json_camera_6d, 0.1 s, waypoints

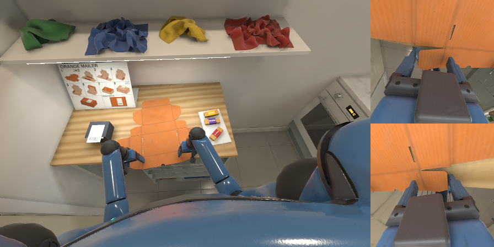R 9 174 870, -20 55 81, 96 -3 26, 80. L -279 217 843, 20 48 85, 96 -25 -9, 80. Base. Camera 854, 0 -53 -85
{"right": {"position": [0.009, 0.174, 0.870], "rotation": [-0.173, -0.838, 0.518, 0.964, -0.035, 0.265], "gripper": 0.080}, "left": {"position": [-0.279, 0.217, 0.843], "rotation": [-0.175, -0.837, 0.518, 0.963, -0.254, -0.086], "gripper": 0.080}, "base": [0.000, 0.000, 0.000]}

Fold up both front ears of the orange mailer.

{"right": {"position": [0.001, 0.171, 0.862], "rotation": [-0.173, -0.839, 0.516, 0.965, -0.038, 0.261], "gripper": 0.080}, "left": {"position": [-0.272, 0.212, 0.836], "rotation": [-0.174, -0.835, 0.522, 0.965, -0.250, -0.078], "gripper": 0.080}, "base": [0.000, 0.000, 0.000]}
